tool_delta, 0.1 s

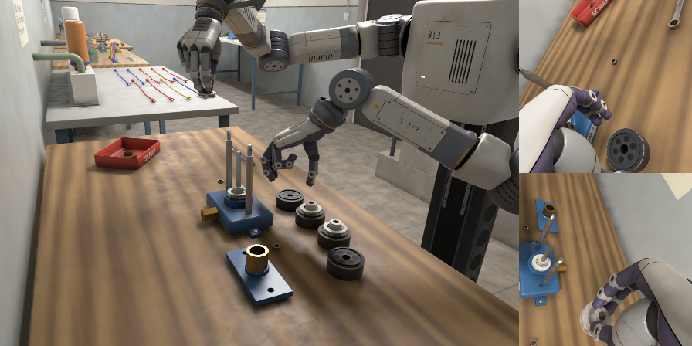R -108 142 829, 0 100 0, -26 0 -97, 11, tips 15 33 124, 24 59 125, 6 60 125, -10 43 56, -22 42 51. L 75 310 737, 0 100 0, 94 0 -35, 64, tips 15 -7 124, 24 -86 126, 6 -86 125, -10 -40 66, -21 -39 60. Base. Camera 1136, 1 38 92, 100 -3 0

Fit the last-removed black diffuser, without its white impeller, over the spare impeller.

R500500500500500500489t501510497i499496498m500495498r500500499l500500500 L500500530499499500499t500500500i500500500m500500500r500500500l501500499 B500500500
